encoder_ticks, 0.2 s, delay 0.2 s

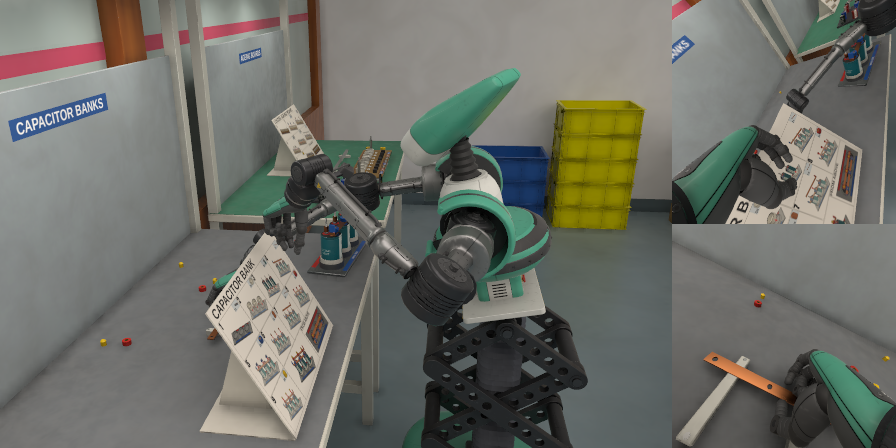R joints 97 -2 -101 52 62 -48 73, 677 131 9, 0 25 -97, 100 1 0, 12, tips 17 28 107, 17 67 108, 6 43 74, -10 40 66, -22 39 60. L joints 116 83 -70 116 109 -81 -3, 448 277 282, 0 -1 -100, -76 65 0, 20, tips 15 -29 124, 24 -65 125, 6 -64 125, -10 -40 66, -21 -39 59. Torso joints 165. Base. Camera 119 1428 784, 18 -92 -36, -98 -19 -3
3157,2022,903,2643,2753,1497,2883,12,17,28,107,17,67,108,6,43,74,-10,40,66,-22,39,60,3364,2996,1249,3370,3287,1131,2019,20,15,-29,124,24,-65,125,6,-64,125,-10,-40,66,-21,-39,59,165,0,0,2048

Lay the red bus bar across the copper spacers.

3157,2022,902,2644,2752,1497,2884,4,18,33,107,18,60,108,6,43,74,-10,40,66,-21,39,60,3364,2996,1249,3371,3287,1131,2019,20,15,-29,124,24,-65,125,6,-64,125,-10,-40,66,-21,-39,59,165,0,0,2048
